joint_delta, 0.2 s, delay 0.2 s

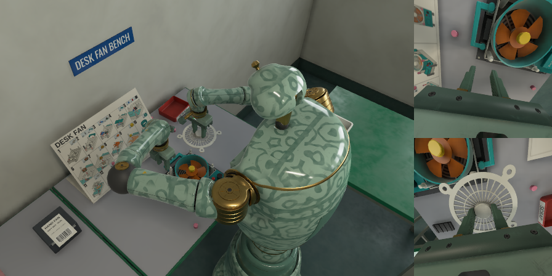R joints 61 21 -60 98 109 -137 23, 469 -96 126, 1 -1 -100, 100 3 1, 37. L joints 96 29 -107 98 111 -86 4, 475 123 115, 0 0 -100, -100 0 0, 34. Torso joints 329. Base. Camera -190 639 1231, 42 -50 -76, -77 -64 0

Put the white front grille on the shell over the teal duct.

R529396418508514496658490 L441478530287504510311500 T499 B500500500
